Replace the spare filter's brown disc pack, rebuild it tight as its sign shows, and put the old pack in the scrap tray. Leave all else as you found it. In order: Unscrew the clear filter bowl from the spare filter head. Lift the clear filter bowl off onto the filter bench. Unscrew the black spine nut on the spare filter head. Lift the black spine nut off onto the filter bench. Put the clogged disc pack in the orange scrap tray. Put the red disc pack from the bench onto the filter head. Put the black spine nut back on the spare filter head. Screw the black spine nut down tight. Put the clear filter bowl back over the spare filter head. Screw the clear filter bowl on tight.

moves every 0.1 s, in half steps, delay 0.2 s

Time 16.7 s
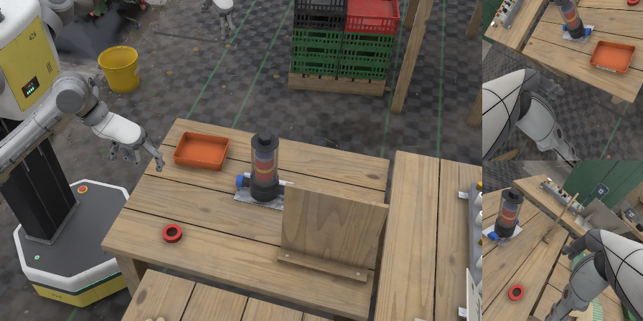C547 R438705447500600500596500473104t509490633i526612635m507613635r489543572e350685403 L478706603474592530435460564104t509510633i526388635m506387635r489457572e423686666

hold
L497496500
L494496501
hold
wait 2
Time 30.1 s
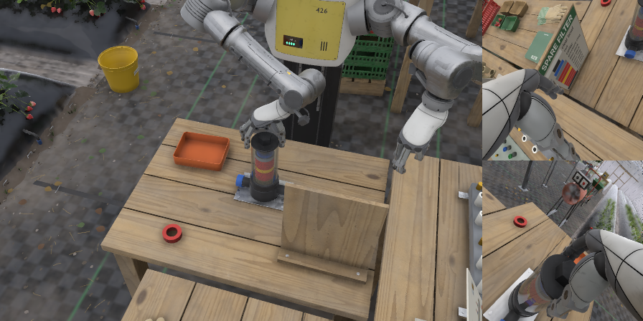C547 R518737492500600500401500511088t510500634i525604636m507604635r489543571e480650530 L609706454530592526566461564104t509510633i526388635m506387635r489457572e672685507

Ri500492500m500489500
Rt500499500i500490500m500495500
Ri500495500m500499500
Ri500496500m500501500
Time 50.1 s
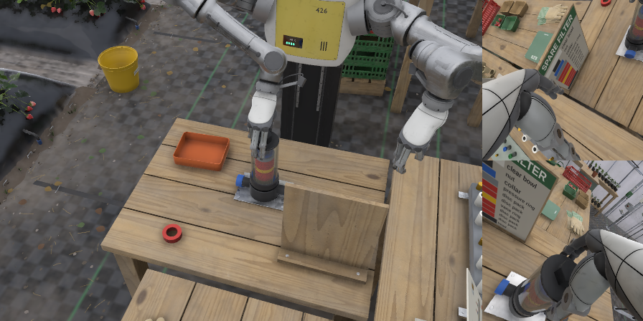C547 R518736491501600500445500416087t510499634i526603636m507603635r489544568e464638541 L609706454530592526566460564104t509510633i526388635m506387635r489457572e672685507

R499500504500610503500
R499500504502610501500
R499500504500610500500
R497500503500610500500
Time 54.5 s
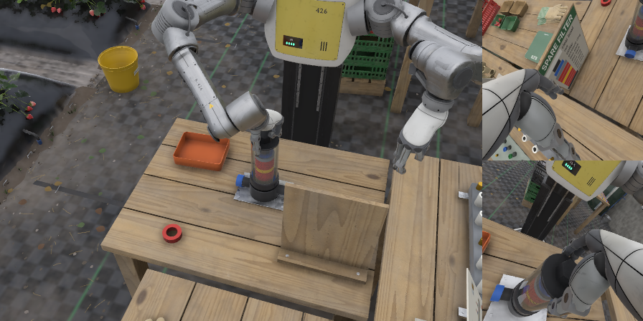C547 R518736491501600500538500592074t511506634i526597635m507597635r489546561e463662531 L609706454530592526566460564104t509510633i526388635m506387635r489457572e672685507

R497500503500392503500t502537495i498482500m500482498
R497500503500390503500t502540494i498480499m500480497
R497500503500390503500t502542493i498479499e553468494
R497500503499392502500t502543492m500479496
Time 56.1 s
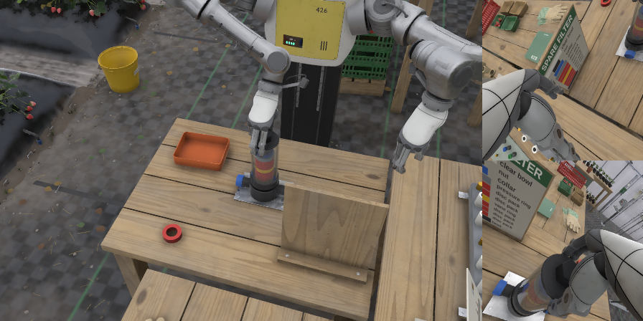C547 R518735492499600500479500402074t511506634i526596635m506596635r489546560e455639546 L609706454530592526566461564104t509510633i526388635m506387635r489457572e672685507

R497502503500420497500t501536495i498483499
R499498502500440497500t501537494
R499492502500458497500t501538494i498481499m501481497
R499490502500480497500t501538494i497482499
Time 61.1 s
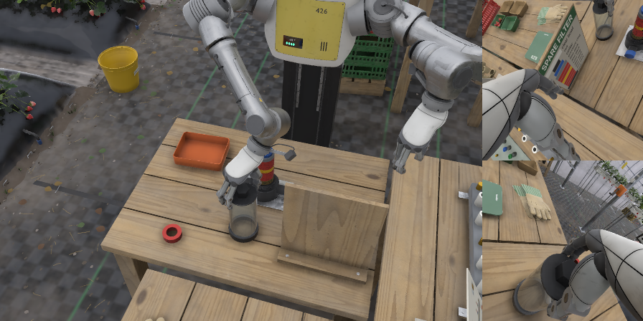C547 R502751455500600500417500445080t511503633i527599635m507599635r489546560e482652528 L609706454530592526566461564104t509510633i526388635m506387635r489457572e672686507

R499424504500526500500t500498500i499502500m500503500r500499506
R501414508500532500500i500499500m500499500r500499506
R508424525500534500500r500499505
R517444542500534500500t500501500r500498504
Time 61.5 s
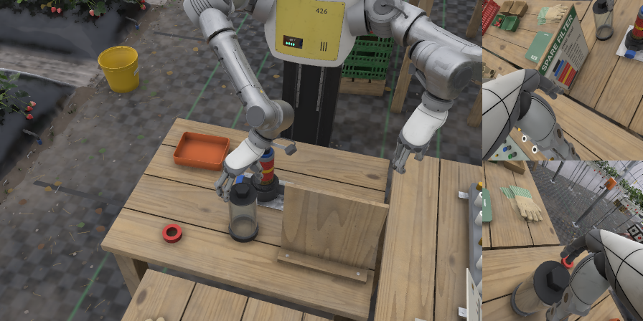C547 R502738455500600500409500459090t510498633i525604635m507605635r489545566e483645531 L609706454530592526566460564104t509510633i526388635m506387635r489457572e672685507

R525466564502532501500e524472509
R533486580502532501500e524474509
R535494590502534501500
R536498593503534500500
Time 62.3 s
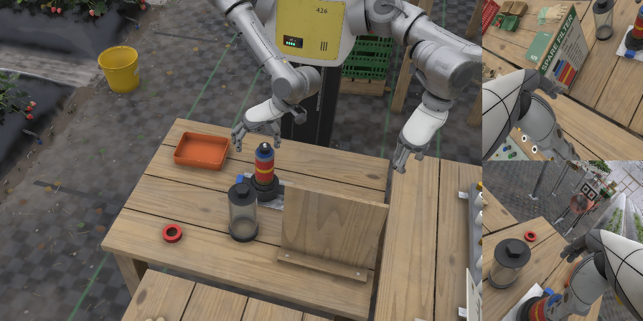C547 R515728484500600499400500509088t510499634i526603635m507603636r489543571e490633536 L609706454530592526566460564104t509510633i526388635m506387635r489457572e672685507

R506556521503526500500
R502546507500520500500
R497526503500524500500
R496506505501536498500
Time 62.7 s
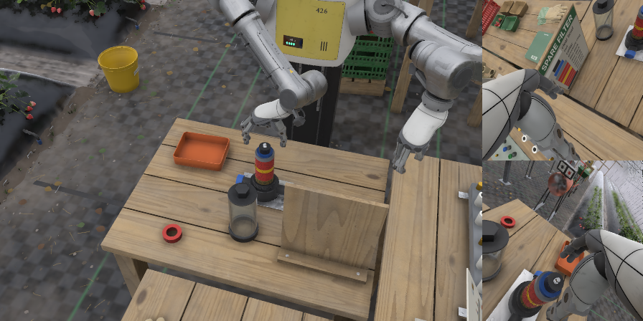C547 R518738491500600500405500530088t510499634i526603635m507603636r489543571e492640532 L609706454530592526566460564104t509510633i526388635m506387635r489457572e672686507

R499498504501554498500
R500498503500568500500
R499500502500568500500
R496500502500564500500e485528490
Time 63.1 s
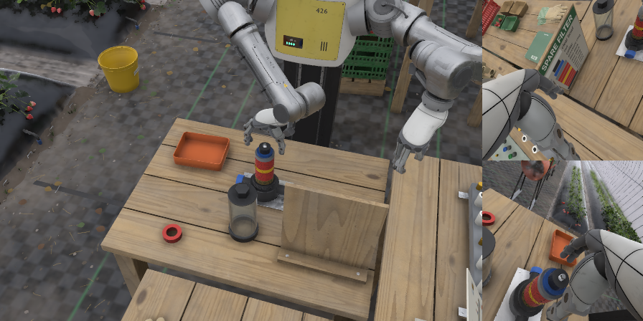C547 R518740492500600500420500560088t510499634i526603635m507603636r489543571e491646529 L609705454530592525566461564104t509510633i526388635m506387635r489457572e672685507

R497500503498562499500
R499498504498562499500
R496498505500568500500
R497500503501570498500
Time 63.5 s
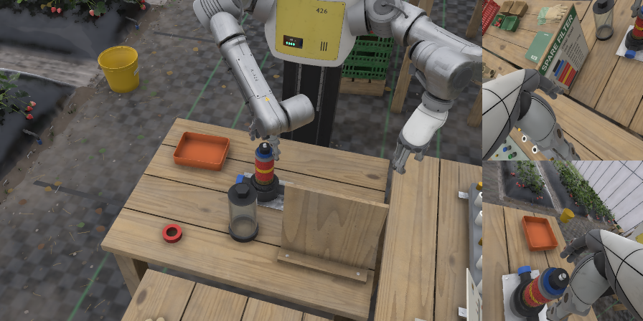C547 R519740491499600500459500591088t510499634i526603635m507603636r489543571e486651528 L609706454530592526566461564104t509510633i526388635m506387635r489457572e672685507

R497500500500558497500e468514502
R497498503498542499500
R499498504498522499500
hold
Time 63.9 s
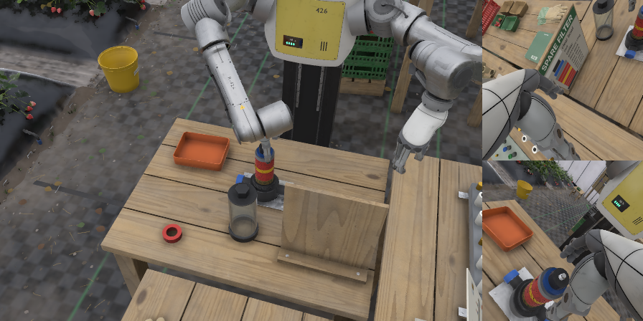C547 R518740491499600500506500600088t510499634i526603635m507603636r489543571e478652529 L609706454530592526566460564104t509510633i526388635m506387635r489457572e672685507

hold
hold
R497498503500500500500t500503500i500498500m499499500
Rt501506500i500494500m499495500
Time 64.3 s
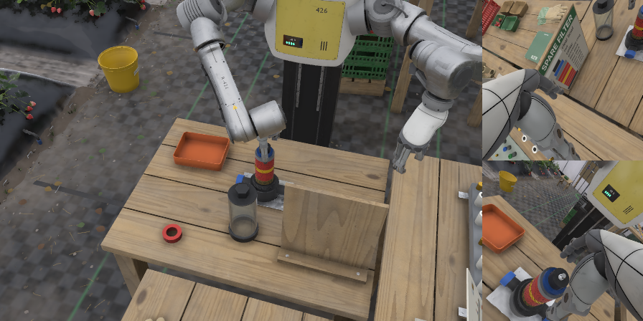C547 R518740491500600500512500599087t510499634i526603635m507603636r489543571e477653529 L609706454530592526566461564104t509510633i526388635m506387635r489457572e672685507

Rt501509500i500491500m500492500
Rt502510500i500490500m500490500
Rt502511500i500489500m500489500
Rt502511501i500489500m500489500
Rt502511501i500489500m500489500
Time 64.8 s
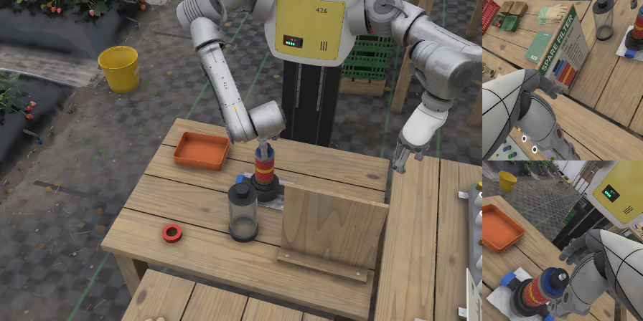C547 R518740491500600500512500599067t512510634i526592635m507594636r489543571e477653529 L609706454530592526566461564104t509510633i526388635m506387635r489457572e672685507

Rt502509500i500489500m500489500
Rt501509500i500489500m500489500
Rt502509500i500489500m500489500
Rt501509500i500495500
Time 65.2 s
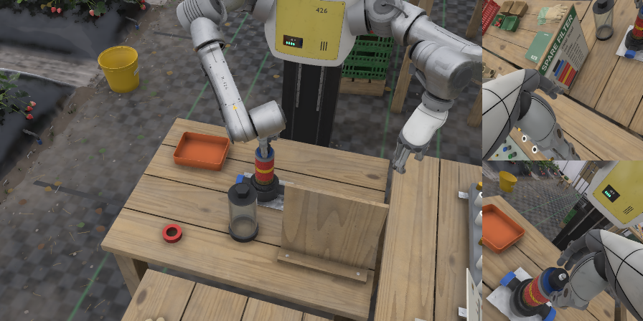C547 R518740491500600500512500599041t514522634i526578635m507580636r489543571e477653529 L609706454530592526566461564104t509510633i526388635m506387635r489457572e672685507

Rt501503500i500495500m500494500
Rt500506498i499495499m500496498
Rt502523492i498487496m500489495r500501498
R499500502500496500500t504537485i497481493m499482492r500500497
R499498502500490500500t504537485i497481493m499483492r500500497
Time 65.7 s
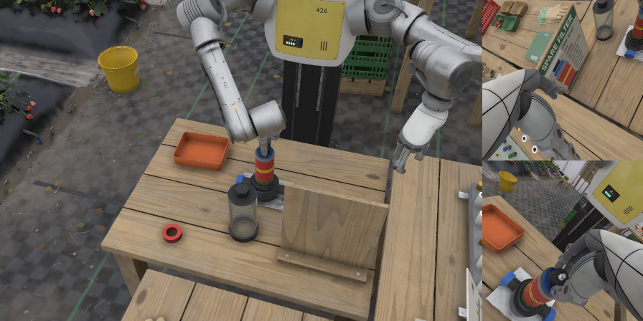C547 R518740492500600500512500599026t515529634i526571636m507571636r489543571e477653529 L609706454530592526566461564104t509510633i526388635m506387635r489457572e672685507

R497498503500480500500t504536485i497479493m499482492r500500497
R497498503498470499500t504535486m500483493r500500497
R497498503498452499500t503533487i498481493m500484493r500500497
R497498503500432500500t503530489i498482494m500485494r500501497
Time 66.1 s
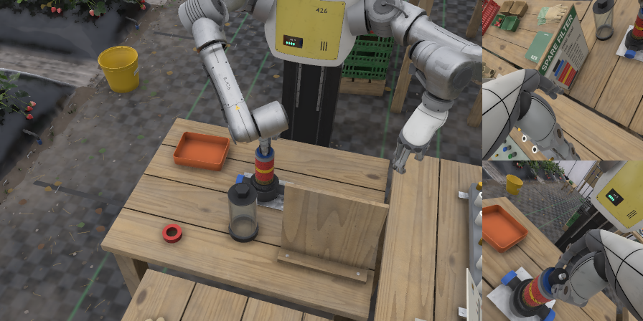C547 R518740491500600500500500600024t515531634i525571635m506570635r489544567e480653528 L609706454530592526566460564104t509510633i526388635m506387635r489457572e672685507

R497498503499412502500t502528490i498484495m499487495r500501497e554482497
R497498503499398502500t501523492i498487496m499489496r500501497
R497498503499394502500t501518495i498489497m500492497r500501497
R497498503500394500500t501518495e528460513
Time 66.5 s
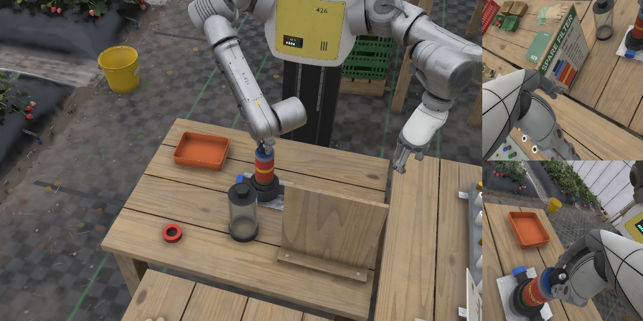C547 R518740492500600500446500584024t515530634i526570635m506570635r489544563e489648529 L609706454530592526566460564104t509510633i526388635m506387635r489457572e672686507

R497498503500392500500t501521494i498488497m500491497r500501499
R499498502499392502500t501524492i498487496m500490496r500502499
R499498502499394502500t502525492
R497498503500394500500t501525492e476462527
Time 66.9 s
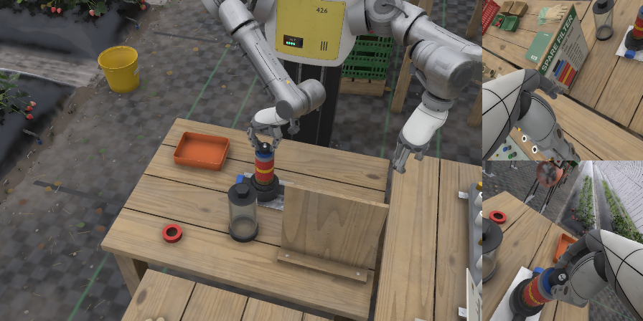C547 R518740492500600500402500518025t515529634i526570636m507570635r489546561e491638533 L609706454530592526566460564104t509510633i526388635m506387635r489457572e672685507

R496498502500394500500t502525492
R499498502500394500500t502526492i498487496m499490496
R499498502500394500500t502526492e436480531
R497500503500394500500t502526492
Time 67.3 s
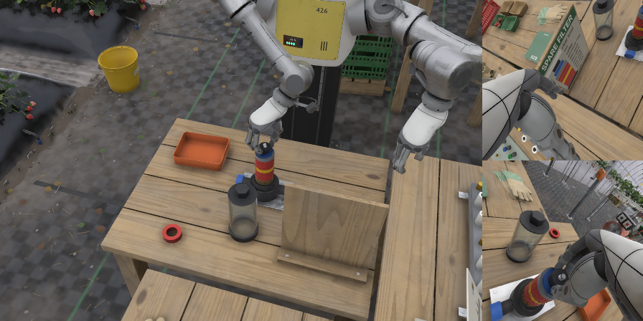C547 R518740492500600500420500440024t515529634i526570635m507570635r489547560e482630540 L609706454530592526566461564104t509510633i526388635m506387635r489457572e672685507

R497500503498394499500t501525492e416498535
R497500503498396499500t501525492
R496500502500406500500t501524492
R497500503501420498500t501524492
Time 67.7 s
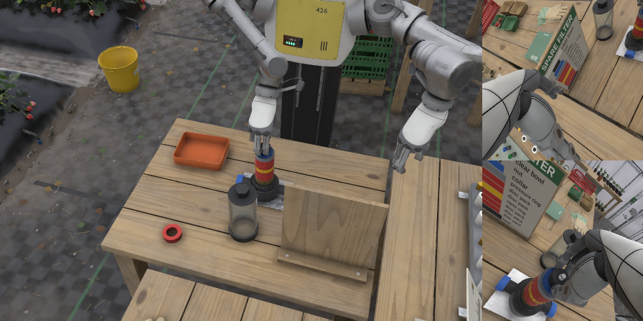C547 R518740492499600500489500401024t515530634i526570635m506570635r489547560e466628548 L609706454530592526566461564104t509510633i526388635m506387635r489457572e672685507

R497500503501442498500t501524492e474504513
R497498503500462497500t501523492e475512506
R497498500500480497500t501524492
Rt501524492
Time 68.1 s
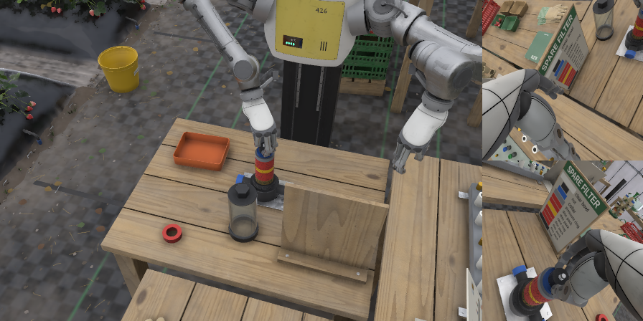C547 R518740492499600500543501410024t515530634i526570636m506570635r489547560e458628552 L609706454530592526566461564104t509510633i526388635m506387635r489457572e672685507

Rt501524492
Rt501524492
Rt500518495i498489497m500493497
R497498503500504500500t500506499i499496499m500498499e497508497
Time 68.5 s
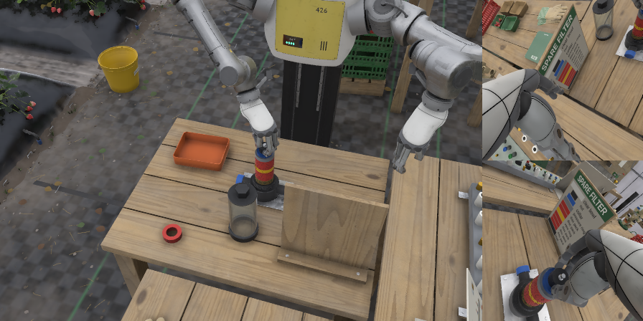C547 R518740492500600500548500412024t515530634i526570636m506570635r489547560e457629552 L609706454530592526566461564104t509510633i526388635m506387635r489457572e672685507

R497498503500508500500t500499500i500501500m500501500e493512497
R497500503500518500500e494512495
R497500503500532500500i500501500m500501500
R499500504500554500500t500500499i500501500
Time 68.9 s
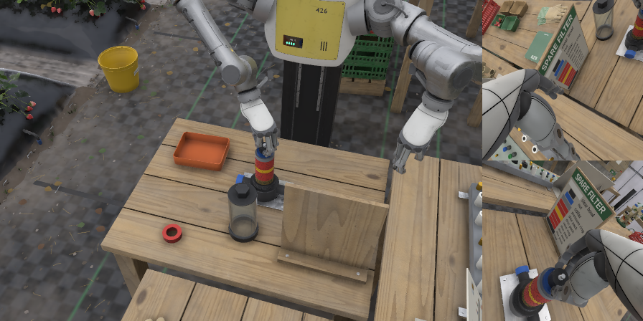C547 R518740492500600500542500409028t515528634i526572636m506571635r489547560e456630552 L609706454530592526566461564104t509510633i526388635m506387635r489457572e672685507

R500498503499574502500t500497500i500503500m500503500
R502498501499592502500t499494500i500507500m500506500r500498503e561502462
R502498501499602502500t499494500m500506500r500499505
R500498503499606502500t500498500i499503500r500499507e590504455
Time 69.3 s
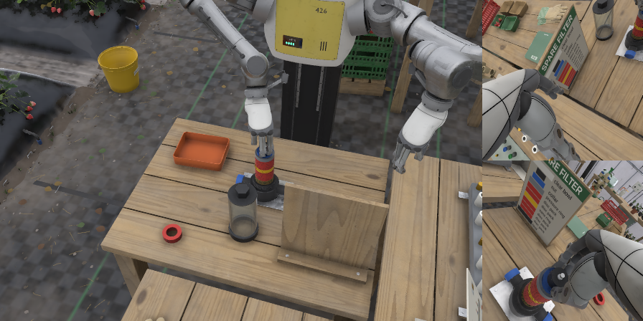C547 R518740492501600500491500400034t514525634i526575636m506574635r489547560e463631547 L609706454530592526565460564104t509510633i526388635m506387635r489457572e672686507

R499500504502608501500r500499506
R497500503502608501500r500499505
R497500503500606503500r500498504e570530461
R499500504500606503500
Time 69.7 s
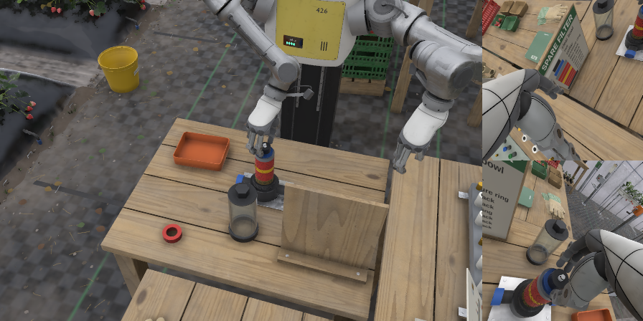C547 R518740491501600500421500438040t514523634i525579636m506578635r489545568e480633538 L609706454530592526566461564104t509510633i526388635m506387635r489457572e672685507

R502500504502606501500
R500500503500606500500r500500501
R500500503500608500500e517550473
R499500504501608498500
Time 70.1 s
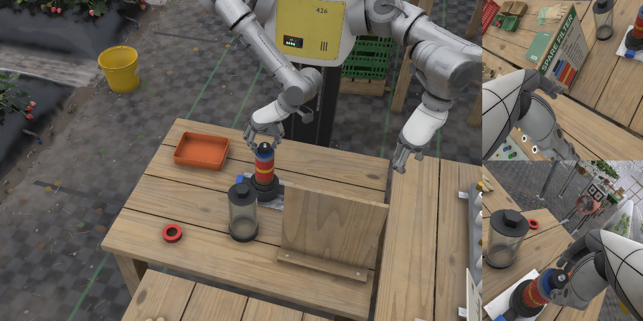C547 R518740491500600499401500514039t514523634i525579636m506578635r489543571e488641532 L609706454530592526566461564104t509510633i526388635m506387635r489457572e672685507

R497500503501606498500
R499500502501606498500
R499500502500606500500e469542491
R499500504498606499500
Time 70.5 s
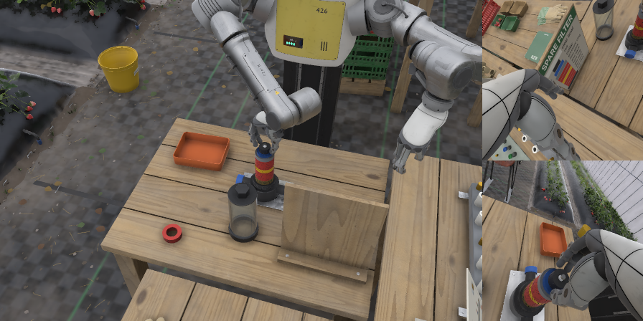C547 R518740491500600500443500582039t514523634i525579636m506578635r489544571e486651528 L609706454530592526566461564104t509510633i526388635m506387635r489457572e672685507

R499498504498606499500
R497498503500606497500e432518514
R497500503500606497500
R497498503500606497500e424496531
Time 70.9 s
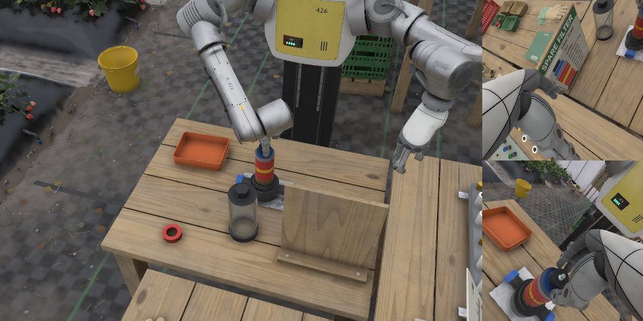C547 R518740492499600500519501598039t514523634i525579636m506578635r489544571e473655529 L609706454530592526566461564104t509510633i526388635m506387635r489457572e672685507

R499498502500606497500
R499498502497608497500
R497498503497608497500
R497498503498608496500e438470555
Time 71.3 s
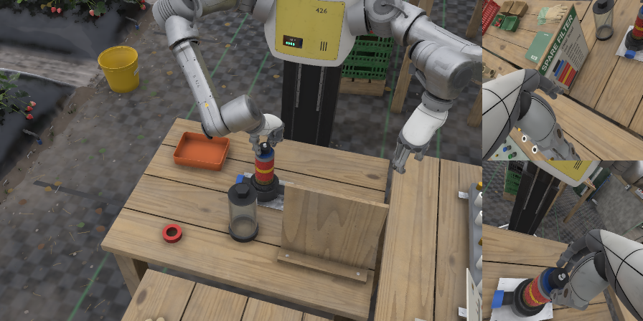C547 R518740491498600500584501554039t514523634i525579636m506578635r489544571e457652538 L609706454530592526566461564104t509510633i526388635m506387635r489457572e672685507

R499498502497604497500
R499496502498594499500
R500496503498582499500
R497498503497562497500
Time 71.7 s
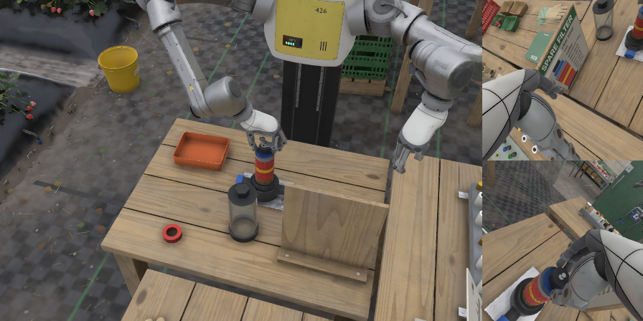C547 R518740492499600501598501480039t514523634i525579636m506578635r489544571e447643549 L609705454530592526566461564104t509510633i526388635m506387635r489457572e672685507

R496498502496542499500
R496498502497522500500
R499498502500508500500
R500498503
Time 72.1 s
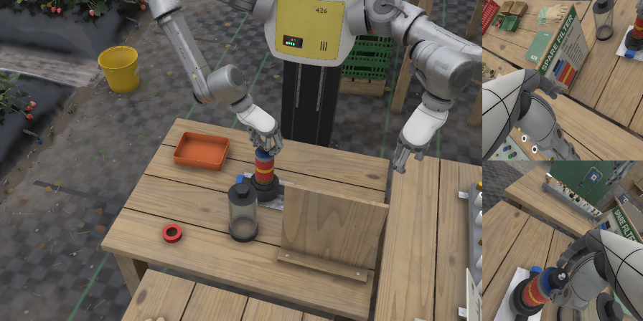C547 R518740491500600500586500448039t514523634i525579636m506578635r489544571e447638553 L609706454530592526566460564104t509510633i526388635m506387635r489457572e672685507

hold
Rt500501501i500497500m501498500
Rt501504501i500494500m501495500
R500498503500498500500i500494500
R500500503500496500500t501506500i500494500m500495500
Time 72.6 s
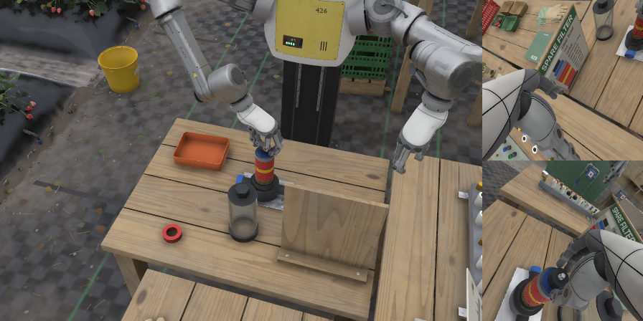C547 R518740492500600500585500448038t514523634i525577636m507578635r489544571e447638553 L609706454530592526566461564104t509510633i526388635m506387635r489457572e672685507

R499500502500496500500t501505499i500497499m500498499
R497498503498490499500t501514496i500493498m499494498r500500498
R497498503497482500500t502523493i499489496m499491496r500500497
R499498502500462500500t502524493i499489497m499491497r500500497
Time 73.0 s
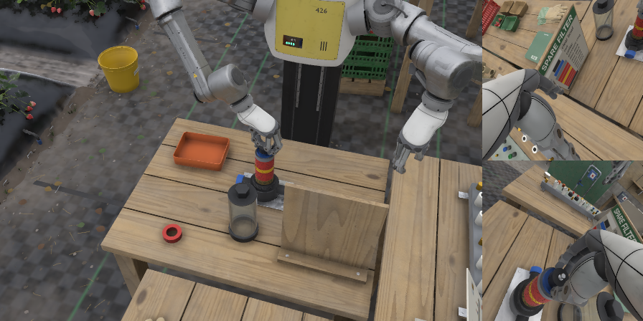C547 R518740492500600500587500450028t515527635i525571636m507572635r489544571e447639553 L609706454530592526566461564104t509510633i526388635m506387635r489457572e672685507

R500498503500438500500t502523493i498487496m500490496r500500497
R500498503500416500500t502522493i498488497m500491497r500500497
R500498503502400501500t502521494m500492498r500500497
R500498503502392501500t501520494i498489497r500501497
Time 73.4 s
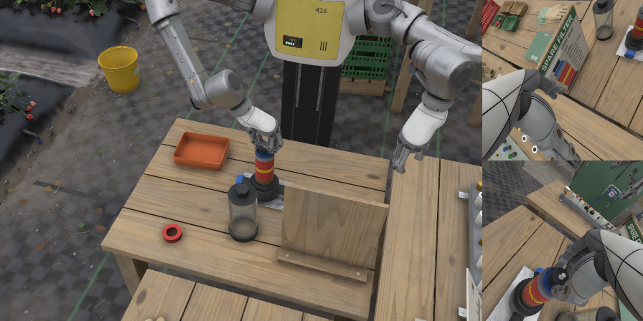C547 R518740492500600499599500485025t515530634i526571635m506570634r489544567e446646548 L609706454530592526566461564104t509510633i526388635m506387635r489457572e672685507

R500498503500392500500t501518495i499489497m500493498r500501497
R500498503500392500500t501517496i499491498m500494498r500501497e583532438
R499500504500392503500t500515496m500495498r500501497
R499500504500392503500t500513497i499492498
